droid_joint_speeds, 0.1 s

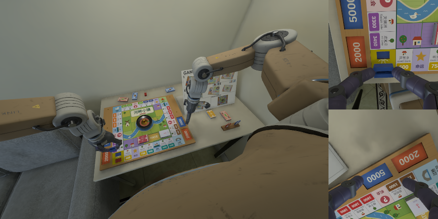R joints 96 51 -117 110 -66 -4 13, 343 -346 106, 0 1 -100, -69 72 1, 58, tips 0 -38 146, 0 37 146. L joints 97 1 -120 89 -60 7 -105, 374 88 106, 0 0 -100, -22 -97 0, 24, tips 0 21 145, 0 -20 146. Torso joints 535. Base. Camera 86 -40 639, 55 -31 -78, -49 -87 0

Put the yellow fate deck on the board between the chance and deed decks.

[0.02, 0.64, 0.02, -0.26, -0.02, 0.06, 0.09, 0.53, 0.000, 0.000, 0.000, 0.000, 0.000, 0.000, 0.00, 0.00, 0.00, 0.00, 0.00, 0.00, 0.00, 0.92, 0.000, 0.000, 0.000, 0.000, 0.000, 0.000, -0.001, 0.000, 0.000, 0.00]
